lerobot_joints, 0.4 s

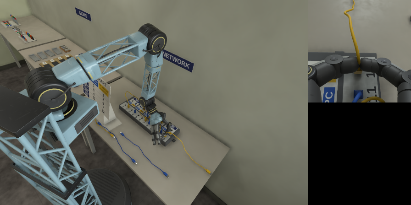R joints 29 74 7 108 -94 59 -91, 455 -401 78, -32 -72 -61, -93 38 3, 0, tips 0 -13 157, 30 96 176, 0 9 158, -30 100 174. Torso joints 772. Base. Camera -250 -558 1050, 68 26 -69, 41 -91 6
{"j1.pos": 29.0, "j2.pos": 74.3, "j3.pos": 6.8, "j4.pos": 107.6, "j5.pos": -94.4, "j6.pos": 58.9, "j7.pos": -90.6, "grip.pos": 0, "thumb_x.pos": 0.0, "thumb_y.pos": -13.1, "thumb_z.pos": 156.5, "index_x.pos": 30.3, "index_y.pos": 96.4, "index_z.pos": 175.7, "middle_x.pos": 0.0, "middle_y.pos": 9.3, "middle_z.pos": 158.2, "ring_x.pos": -30.3, "ring_y.pos": 99.9, "ring_z.pos": 174.1, "t1.pos": 772.2, "forward.pos": 0.0, "left.pos": 0.0, "turn_left.pos": 0.0}

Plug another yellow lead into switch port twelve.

{"j1.pos": 29.0, "j2.pos": 75.2, "j3.pos": 6.5, "j4.pos": 106.9, "j5.pos": -94.7, "j6.pos": 58.6, "j7.pos": -90.6, "grip.pos": 0, "thumb_x.pos": 0.0, "thumb_y.pos": -2.4, "thumb_z.pos": 151.2, "index_x.pos": 30.3, "index_y.pos": 95.4, "index_z.pos": 176.2, "middle_x.pos": 0.0, "middle_y.pos": -7.9, "middle_z.pos": 148.9, "ring_x.pos": -30.3, "ring_y.pos": 94.9, "ring_z.pos": 176.4, "t1.pos": 771.3, "forward.pos": 0.0, "left.pos": 0.0, "turn_left.pos": 0.0}
